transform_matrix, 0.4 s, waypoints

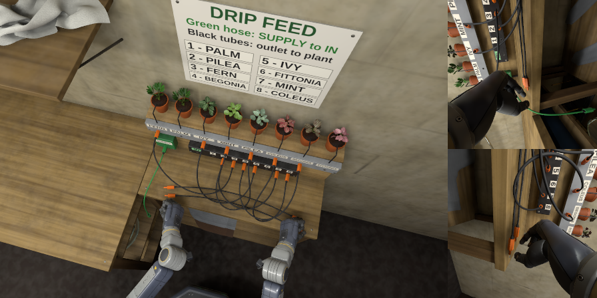R 572 -293 812, 39 -70 -60, 89 46 4, 11, tips 15 28 125, 15 65 126, 6 44 74, -10 40 66, -21 39 60. L 517 223 813, 30 74 -60, -94 34 -4, 1, tips 15 -35 125, 16 -59 125, 6 -44 74, -10 -40 66, -22 -39 60. Base. Camera 345 -47 1985, 36 9 -93, 25 -97 1
right matrix: -0.249 0.887 0.388 0.572 0.545 0.460 -0.701 -0.293 -0.801 0.037 -0.598 0.812; gripper: 0.011; thumb: 0.015 0.028 0.125; index: 0.015 0.065 0.126; middle: 0.006 0.044 0.074; ring: -0.010 0.040 0.066; little: -0.021 0.039 0.060
left matrix: -0.173 -0.938 0.300 0.517 -0.574 0.343 0.744 0.223 -0.801 -0.043 -0.598 0.813; gripper: 0.001; thumb: 0.015 -0.035 0.125; index: 0.016 -0.059 0.125; middle: 0.006 -0.044 0.074; ring: -0.010 -0.040 0.066; little: -0.022 -0.039 0.060
base: 0.000 0.000 0.000

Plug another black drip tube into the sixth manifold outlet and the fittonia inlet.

right matrix: -0.078 0.984 0.161 0.560 0.608 0.175 -0.775 -0.299 -0.790 0.037 -0.612 0.811; gripper: 0.012; middle: 0.006 0.044 0.075; little: -0.022 0.039 0.059
left matrix: -0.024 -0.995 0.101 0.533 -0.612 0.094 0.785 0.222 -0.791 -0.043 -0.611 0.814; gripper: 0.010; thumb: 0.015 -0.028 0.125; index: 0.015 -0.065 0.125; middle: 0.006 -0.044 0.075; little: -0.021 -0.038 0.060
